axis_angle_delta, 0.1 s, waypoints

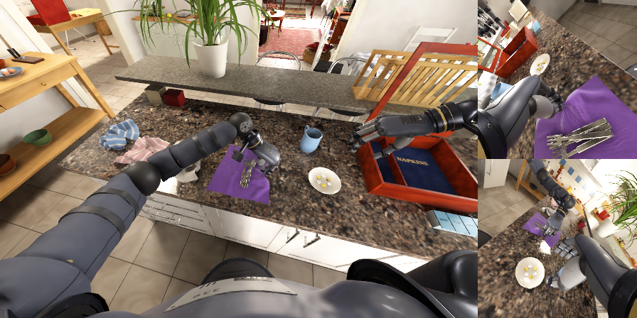R 393 -408 193, 7 19 -98, 35 91 20, 55, tips 15 11 124, 21 82 125, 4 82 125, -13 82 122, -28 84 109. L 451 -144 37, 0 -1 -100, 36 93 -1, 0, tips 14 -42 124, 21 -52 126, 3 -50 127, -13 -47 121, -28 -49 109. Base. Head -6 52. Camera 125 -8 545, 62 -6 -78, -10 -100 0

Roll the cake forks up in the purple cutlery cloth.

right position: 0.0 0.0 0.0; rotation: -0.83 0.27 -0.49 0.2; thumb: 0.0 0.0 0.0; index: 0.0 0.0 0.0; middle: 0.0 0.0 0.0; ring: 0.0 0.0 0.0; little: 0.0 0.0 0.0
left position: -0.6 -1.4 -1.5; rotation: 0.86 -0.51 0.03 0.1; thumb: 0.4 -2.9 -1.4; index: -0.1 2.0 -0.9; middle: 0.1 1.0 -0.5; ring: 0.0 0.0 0.0; little: 0.0 0.0 0.0
base: 0.0 0.0 0.0
head: 0.3 0.0
